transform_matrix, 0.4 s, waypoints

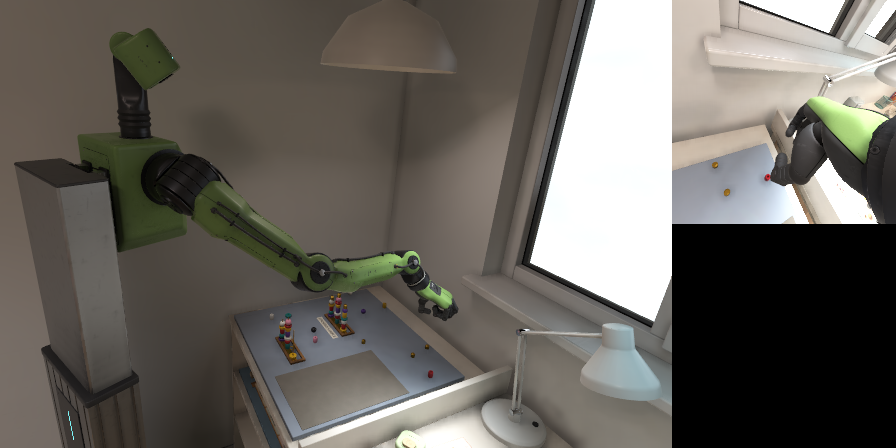R 638 -526 982, 24 7 -97, 38 -93 2, 18, tips 17 24 106, 17 70 108, 6 43 74, -10 41 66. Base. Camera -389 -916 1624, 75 57 -33, 63 -78 7
matrix: 0.895 0.376 0.238 0.638 0.371 -0.926 0.071 -0.526 0.247 0.025 -0.969 0.982; gripper: 0.018; thumb: 0.017 0.024 0.106; index: 0.017 0.070 0.108; middle: 0.006 0.043 0.074; ring: -0.010 0.041 0.066
base: 0.000 0.000 0.000

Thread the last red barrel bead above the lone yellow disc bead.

matrix: 0.883 0.449 0.136 0.629 0.448 -0.893 0.041 -0.535 0.140 0.025 -0.990 0.982; index: 0.017 0.069 0.108
